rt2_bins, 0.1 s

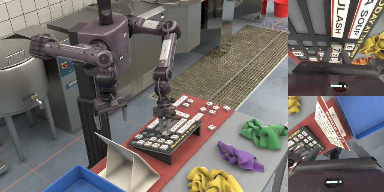R 289 -502 318, 0 0 -100, -68 -73 0, 110. L 436 -233 102, 18 -43 -88, 90 -29 32, 33. Base. Camera 852 -1497 1145, -32 78 -53, 94 35 -6

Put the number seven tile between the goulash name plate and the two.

0 128 128 128 128 128 128 0 128 126 125 128 128 128 199 128 128 128
